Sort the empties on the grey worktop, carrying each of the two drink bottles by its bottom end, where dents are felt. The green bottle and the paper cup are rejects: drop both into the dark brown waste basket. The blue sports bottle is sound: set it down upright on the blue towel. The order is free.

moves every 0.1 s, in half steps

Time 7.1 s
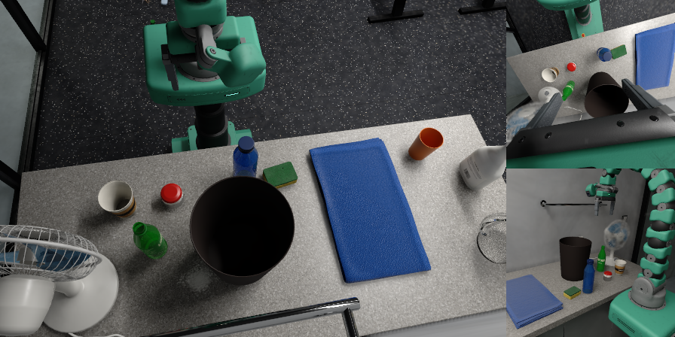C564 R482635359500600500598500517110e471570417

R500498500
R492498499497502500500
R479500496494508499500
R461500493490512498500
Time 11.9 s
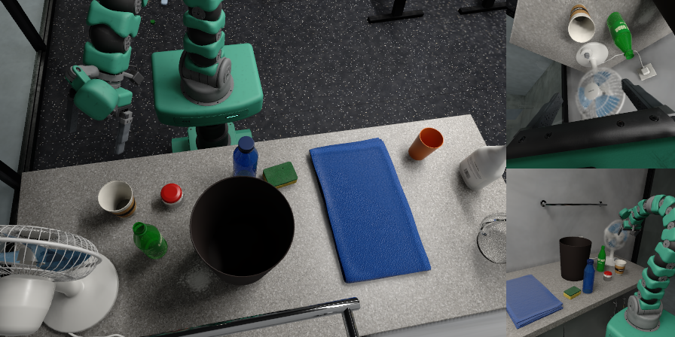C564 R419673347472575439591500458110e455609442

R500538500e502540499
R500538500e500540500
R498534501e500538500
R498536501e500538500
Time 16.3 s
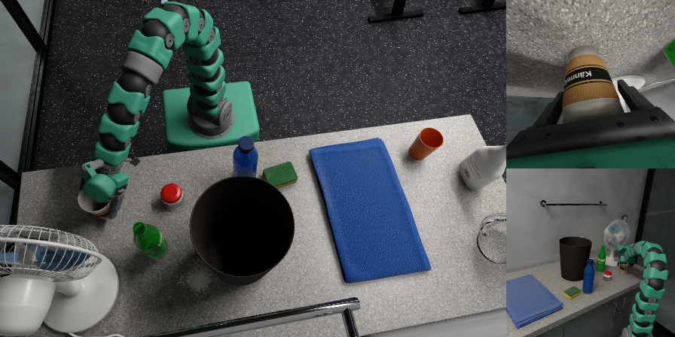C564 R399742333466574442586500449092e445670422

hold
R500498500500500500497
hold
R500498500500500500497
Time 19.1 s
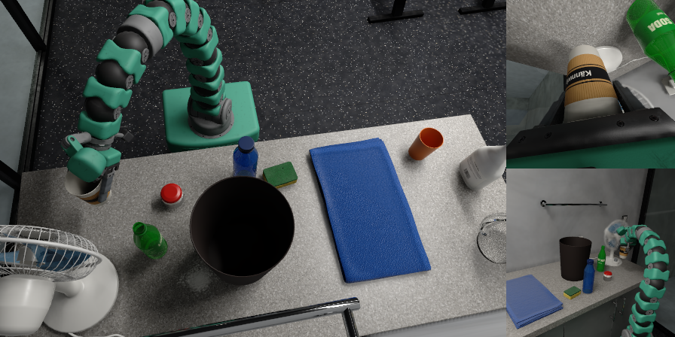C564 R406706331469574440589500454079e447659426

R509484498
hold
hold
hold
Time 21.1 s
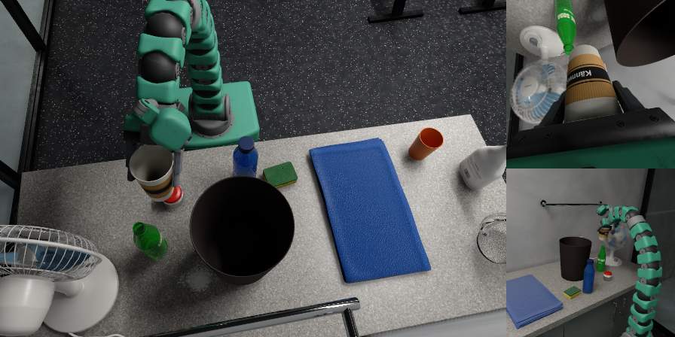C564 R454668322491565425599500488078e464651425

R597464473493478501500
R599474469494478499500
R598490465496480498500
R597506461496480498500
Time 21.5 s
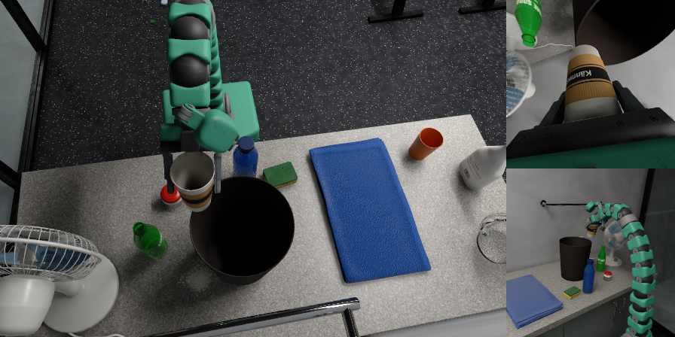C564 R479663314504562422600500505078e471652418

R590528456497482500500
R579550454499484498500
R566564457502486499500
R555568460502490499500
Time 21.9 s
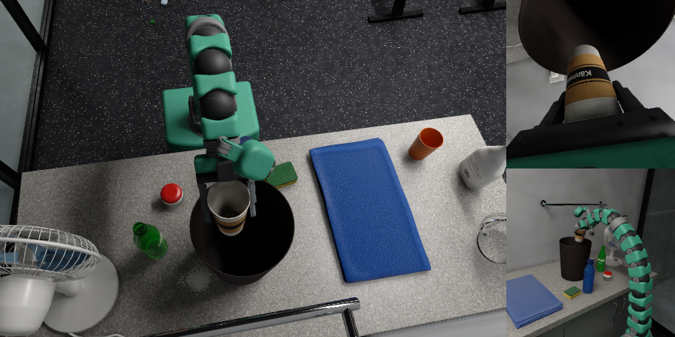C564 R495675304513563423599500517078e476655410

R544570465503492500500
R531558472500494500500
R518544481500496500500
R510530487
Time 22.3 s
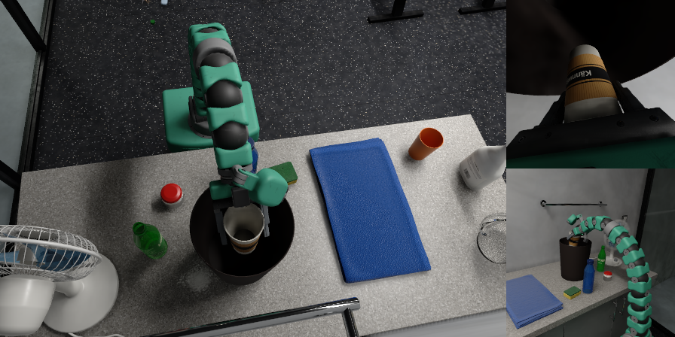C564 R501687298516564424598500520078e479659405

R503512495
hold
hold
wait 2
R500498500500500500531
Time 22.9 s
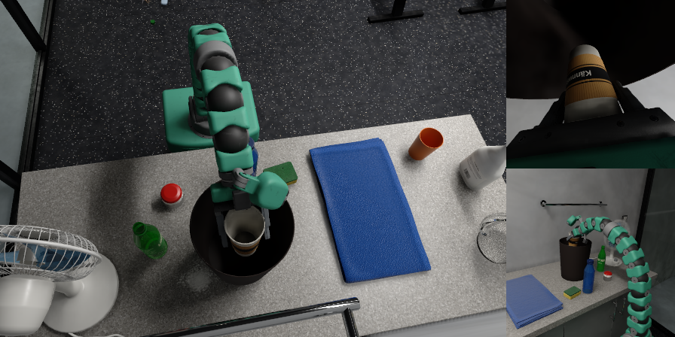C564 R502688297516564424598500520078e480660404

hold
hold
hold
hold
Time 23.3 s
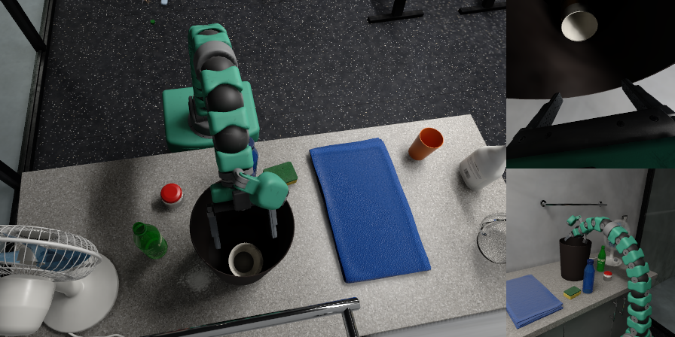C564 R502688297516564424598500520109e480660404

hold
hold
hold
hold
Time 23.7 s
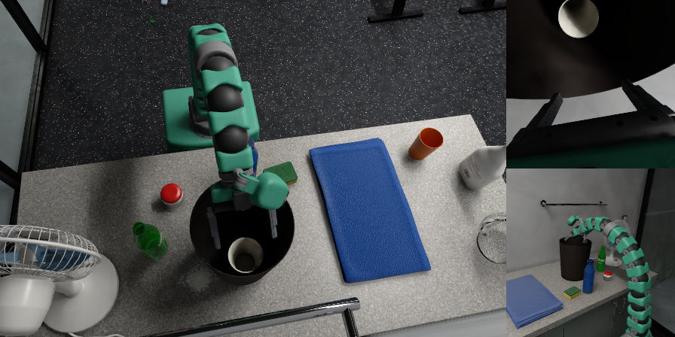C564 R502688297516564424598500520109e480660404

hold
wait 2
R496486514
R489476527
R475462543500496500500
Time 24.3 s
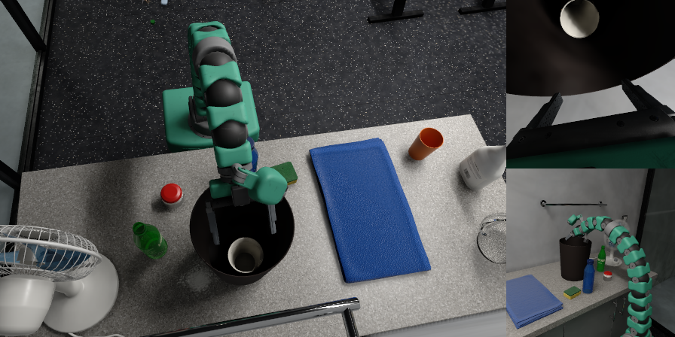C564 R501686299516563424598500520109e479658407

R460456553503494500500
R441454561503492500500
R426460557503490500500
R413474552503488500500
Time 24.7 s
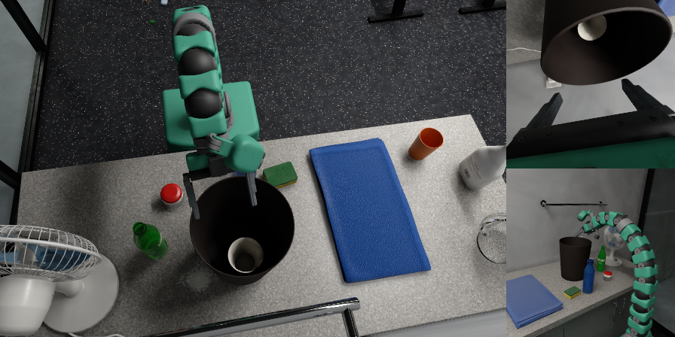C564 R489677312521564426596500527109e467655417

R408488546503488500500
R402502541501488502500
R402516535501486502500
R405532528500486500500
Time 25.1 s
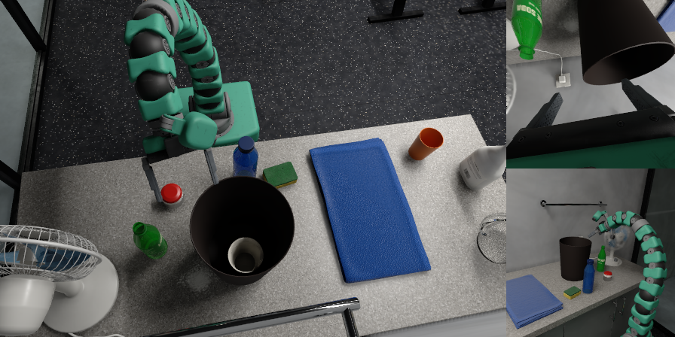C564 R468677322528564429593500536109e449656425

R406544524499488498500
R414556518499488498500
R420562513497486497481
R427570508496486498500
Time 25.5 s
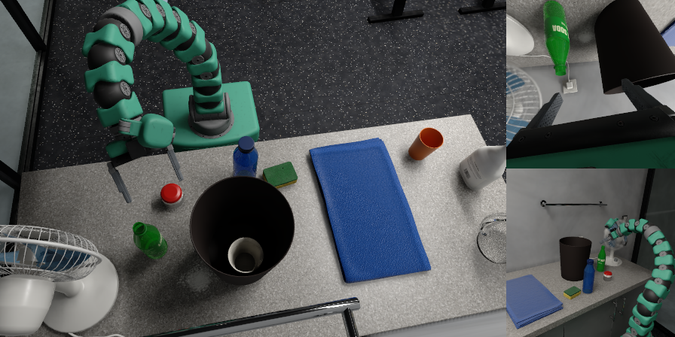C564 R451687325535562430589500545109e429665429

R433576506493488498500
R439582501495488497500
R443584500495486497500
R454588494495486497500
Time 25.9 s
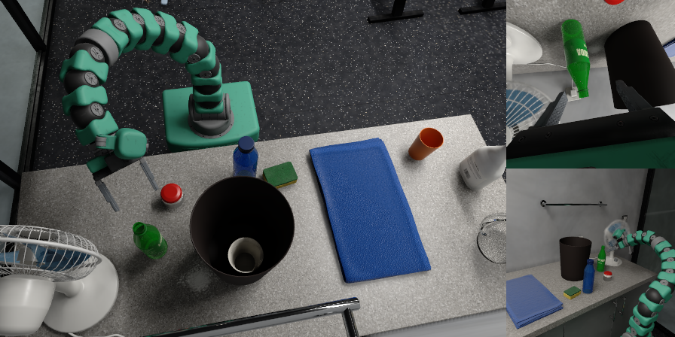C564 R437705326545557431584500554090e412680430

R461592493493486495500e449572487
R470594488493486495500e462560482
R475592484493488495500e470550473
R488582482496488495500e478540466
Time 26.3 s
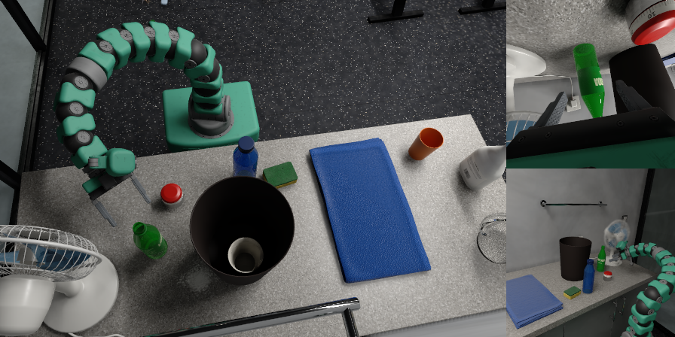C564 R429726324554551434577500563090e403695426

R498568481497490497500e485528466
R506550482499494498500e495512468
R510528487500496500500e501502476
R508514494e503498485
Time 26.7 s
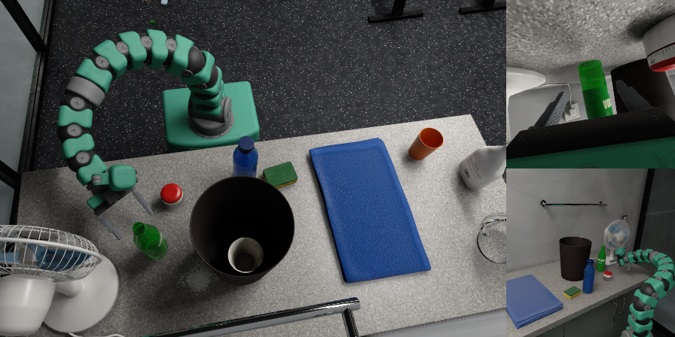C564 R429740320560548436573500568090e401699419

hold
R500498503
hold
R503498500500498500497
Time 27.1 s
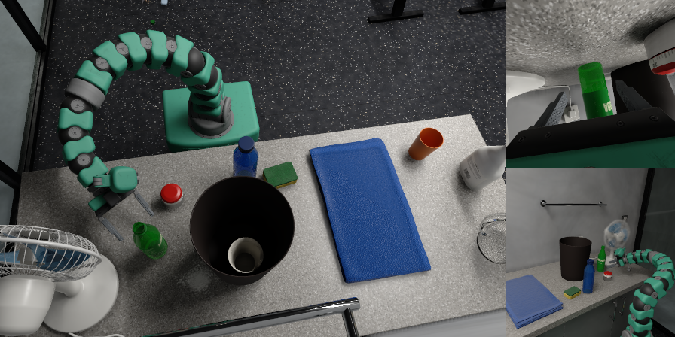C564 R429741319560549437573500569090e401698419

R508500494
R516506487
R525514477500500500497e513494474
R533520468
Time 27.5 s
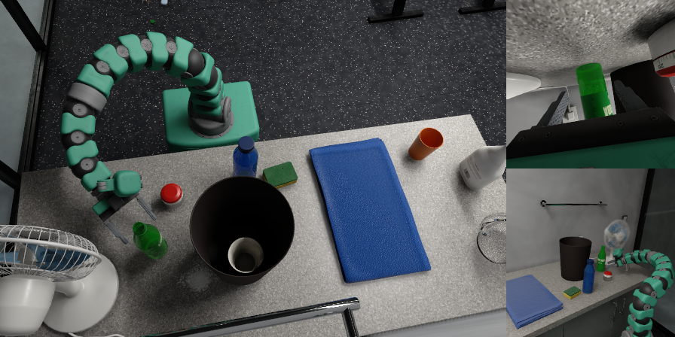C564 R433743316561549437572499570084e402698415

R534522465500502500497
R532520469
R526518474498500501497
R521516478
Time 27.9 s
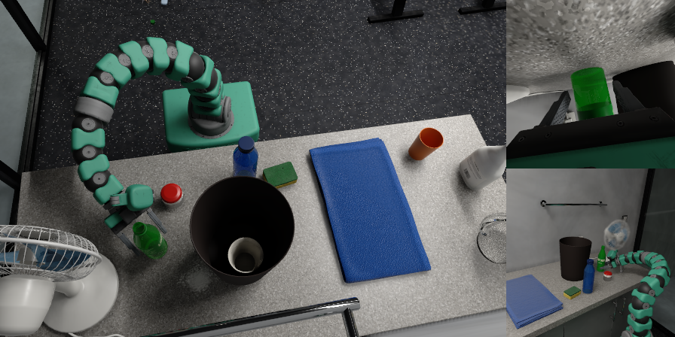C564 R440748309561549437572500569078e405700408

R516512482500502500497
R514508486
R508502494500500500497
R503498500
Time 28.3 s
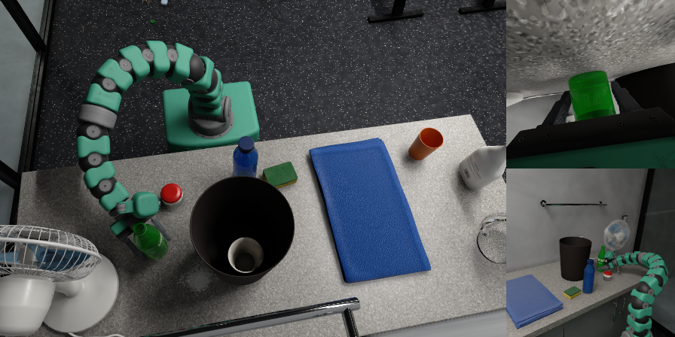C564 R443750306560549437572500569072e406701405

hold
R500498503500500500497
R498498501
R500498500500500500497
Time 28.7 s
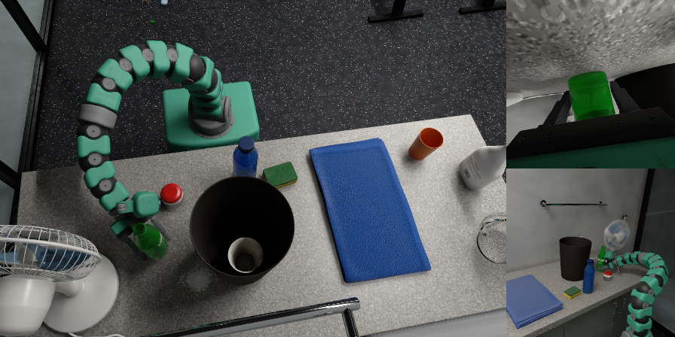C564 R443750306560549437572500569069e406701405

hold
R500498500500500500497
hold
R501496502500500500497
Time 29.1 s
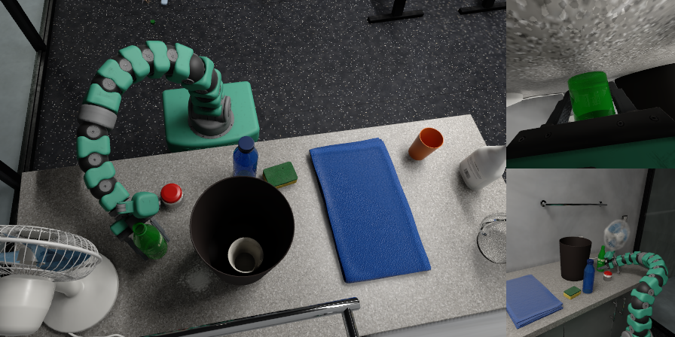C564 R443751306560549437572500569063e406701405

hold
hold
R498498501499500498497
hold
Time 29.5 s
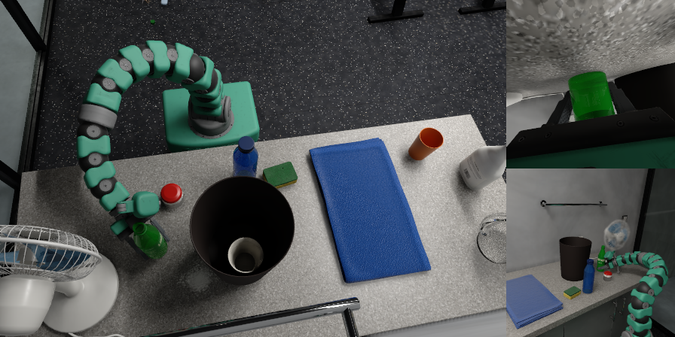C564 R443750306560549437572500569062e406701405

R500498500500500500500
hold
hold
hold
R500486500
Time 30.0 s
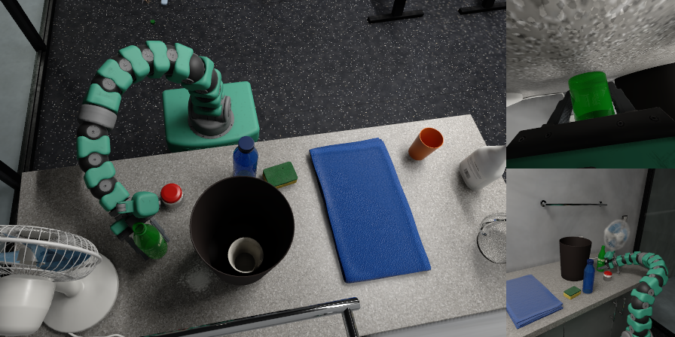C564 R443750306560549437572500569061e406701405

R500472500
R501458502
R501448502
R501434502
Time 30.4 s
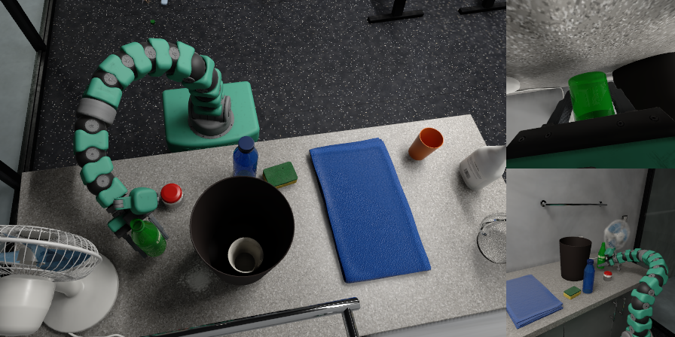C564 R443742306560549437572500569061e408696406

R504420499500498500500
R514412502
R521410504499496498500
R525418506499496498500
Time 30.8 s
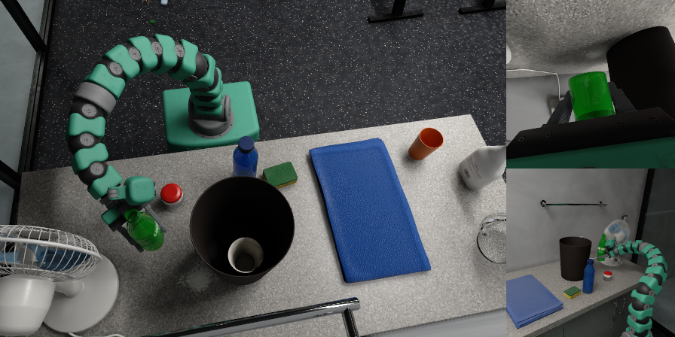C564 R445727306561549438572500570061e413686406

R527436504500494500500
R521452504
R514466504
R508482504499498498500
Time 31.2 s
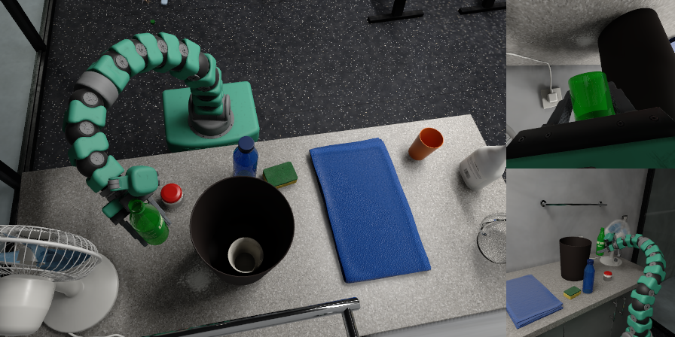C564 R450714307563549440569500572061e418681406

hold
hold
hold
R498486501500502500500
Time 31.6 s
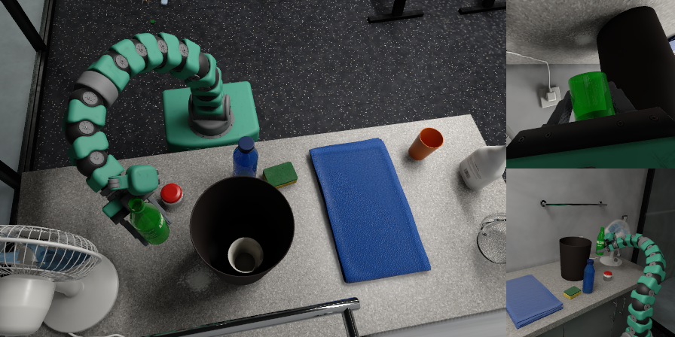C564 R450713307563549440569499572061e417681406

R500472503500504500500
R500456503500508500500
R500444503500512500500
R502428506500516503500
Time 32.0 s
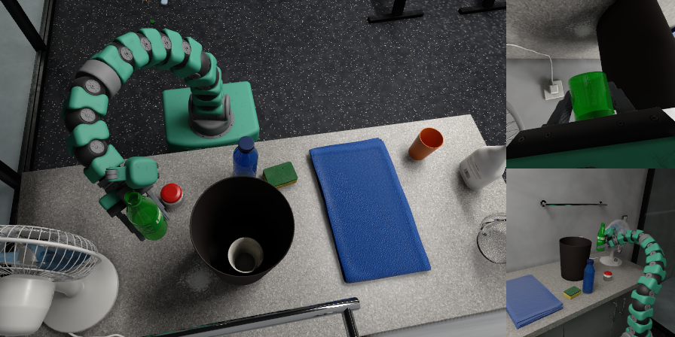C564 R450703308559549436574499567061e421676409

R507416505501518502500
R517408505501520502500
R525408503501522502500
R542412505501524502500
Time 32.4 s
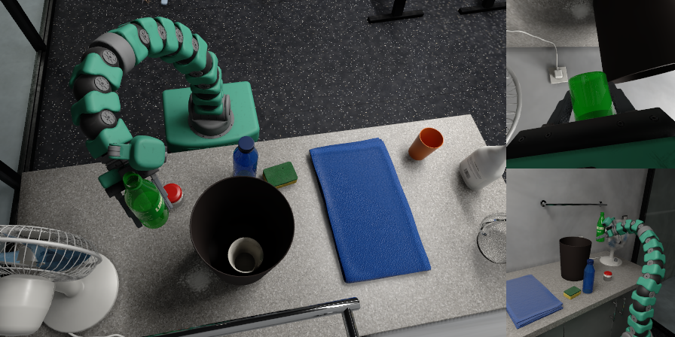C564 R454685309549551429582500557061e432665413

R554422503501526502500
R571438505503526503500
R583458505504524502500
R593482507503522500500
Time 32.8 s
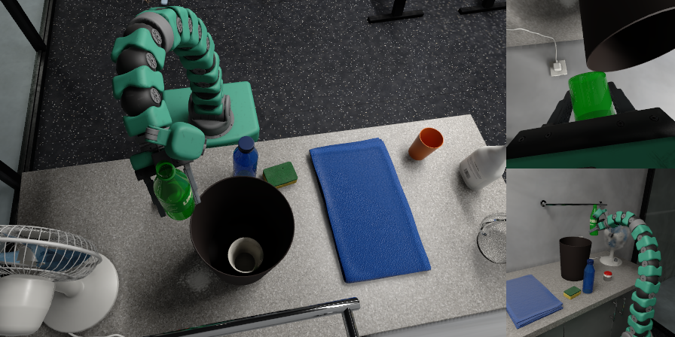C564 R471672310531555422593500537061e452656417

R593504513503520500500
R591522517501518502500
R584536515503514500500e594504527
R571540515503512500500e580510523
